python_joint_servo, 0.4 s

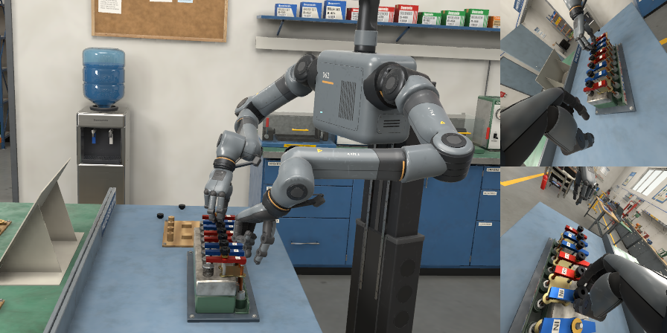R joints 22 56 -61 124 28 -49 28, 448 -80 178, 0 -2 -100, 70 72 -1, 22, tips 16 27 123, 25 66 125, 6 66 124, -13 42 57. L joints 15 65 -24 103 90 -58 -60, 538 299 217, 17 4 -98, -25 97 0, 13, tips 16 -26 123, 25 -67 125, 6 -43 74, -13 -40 67. Torso joints 890. Base. Camera 1129 1417 719, -44 -87 -23, -89 45 5
right.servo_j([0.389, 0.982, -1.057, 2.161, 0.488, -0.856, 0.494])
right.gripper.move(0.022)
right.move_thumb(0.016, 0.027, 0.123)
right.move_index(0.025, 0.066, 0.125)
right.move_middle(0.006, 0.066, 0.124)
right.move_ring(-0.013, 0.042, 0.057)
left.servo_j([0.265, 1.128, -0.423, 1.801, 1.572, -1.010, -1.048])
left.gripper.move(0.013)
left.move_thumb(0.016, -0.026, 0.123)
left.move_index(0.025, -0.067, 0.125)
left.move_middle(0.006, -0.043, 0.074)
left.move_ring(-0.013, -0.040, 0.067)
torso.move(0.890)
base.move(0.000, 0.000, 0.000)

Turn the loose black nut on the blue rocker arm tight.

right.servo_j([0.772, 1.067, -1.223, 2.018, 1.459, -0.749, -0.607])
right.gripper.move(0.021)
right.move_thumb(0.016, 0.028, 0.123)
right.move_index(0.025, 0.065, 0.124)
right.move_ring(-0.014, 0.042, 0.057)
left.servo_j([0.263, 1.128, -0.424, 1.802, 1.571, -1.009, -1.048])
left.move_ring(-0.013, -0.040, 0.066)
